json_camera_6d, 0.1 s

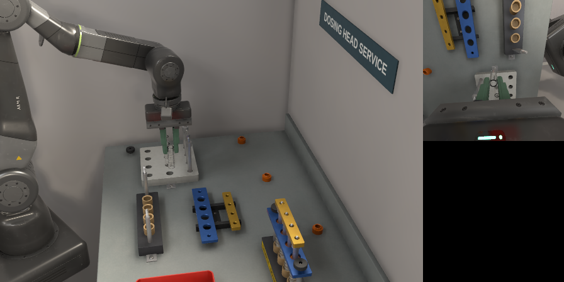R -105 18 1298, 2 86 52, -99 9 -12, 17. Camera 809, -2 -86 -51
{"arm": {"position": [-0.105, 0.018, 1.298], "rotation": [0.149, 0.508, -0.849, -0.989, 0.091, -0.119], "gripper": 0.017}}

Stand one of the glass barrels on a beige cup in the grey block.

{"arm": {"position": [-0.114, 0.031, 1.247], "rotation": [0.148, 0.503, -0.851, -0.989, 0.090, -0.119], "gripper": 0.012}}
